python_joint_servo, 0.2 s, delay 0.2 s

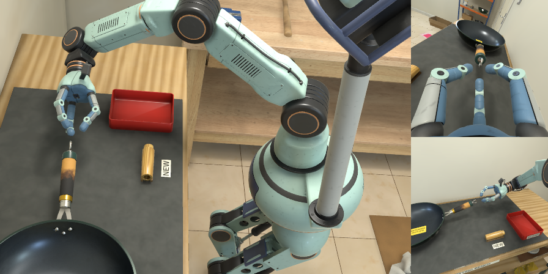R joints 11 43 75 69 95 -29, 548 124 151, -11 96 -26, 98 6 -19, 27, tips 0 -23 146, 18 11 145, -18 10 145. Torso joints 248. Base. Camera 312 1032 1102, -7 -70 -72, -99 -4 13
arm.servo_j([0.193, 0.752, 1.301, 1.201, 1.664, -0.506])
arm.gripper.move(0.027)
arm.move_thumb(0.000, -0.023, 0.146)
arm.move_index(0.018, 0.011, 0.145)
arm.move_middle(-0.018, 0.010, 0.145)
torso.move(0.248)
base.move(0.000, 0.000, 0.000)

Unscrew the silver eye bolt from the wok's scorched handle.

arm.servo_j([0.171, 0.743, 1.326, 1.206, 1.638, 0.348])
arm.gripper.move(0.035)
arm.move_thumb(0.000, -0.025, 0.147)
arm.move_index(0.022, 0.013, 0.146)
arm.move_middle(-0.022, 0.013, 0.146)
